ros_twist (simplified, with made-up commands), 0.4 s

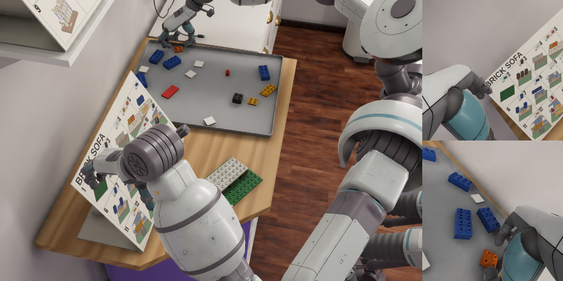R 954 -203 19, -1 0 -100, 75 66 0, 26, tips 24 26 133, 25 90 135, 9 55 93. L 579 605 302, 0 0 -100, -100 0 0, 119, tips 21 14 152, 30 -130 154, 6 -130 154. Base. Camera 107 1064 1183, 32 -58 -75, -87 -49 1

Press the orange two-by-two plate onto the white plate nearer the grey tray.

right_twist: {linear: {x: -0.001, y: -0.001, z: -0.009}, angular: {x: 0.00, y: 0.00, z: 0.00}}
right_gripper: {position: 0.018}
right_thumb: {thumb_x: 0.000, thumb_y: 0.012, thumb_z: 0.000}
right_index: {index_x: 0.001, index_y: -0.016, index_z: 0.000}
right_middle: {middle_x: 0.000, middle_y: 0.000, middle_z: 0.000}
left_twist: {linear: {x: 0.000, y: 0.000, z: 0.000}, angular: {x: 0.00, y: 0.00, z: 0.00}}
left_gripper: {position: 0.119}
left_thumb: {thumb_x: 0.000, thumb_y: 0.000, thumb_z: 0.000}
left_index: {index_x: 0.000, index_y: 0.000, index_z: 0.000}
left_middle: {middle_x: 0.000, middle_y: 0.000, middle_z: 0.000}
cmd_vel: {linear: {x: 0.000, y: 0.000}, angular: {z: 0.000}}
